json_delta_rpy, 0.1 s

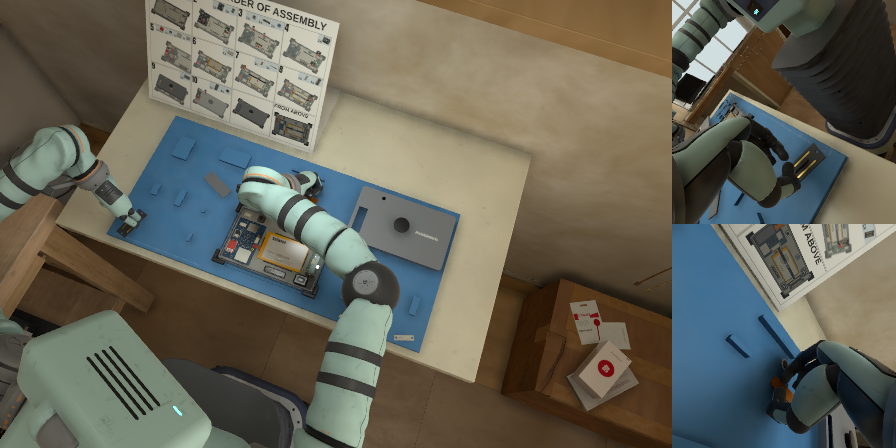R 602 -25 9, -6 -29 -96, 97 -24 1, 1, tips 15 29 90, 16 49 91, 5 37 60. L 409 311 28, 0 0 -100, 27 96 0, 0, tips 15 -31 91, 16 -48 92, 5 -37 62. Base. Camera 197 -206 996, 35 10 -93, 36 -93 3

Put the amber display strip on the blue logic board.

{"right": {"position": {"x": 0.1, "y": 0.4, "z": 3.3}, "grip": 0.00, "middle": {"middle_x": 0.0, "middle_y": 0.0, "middle_z": -1.3}}}
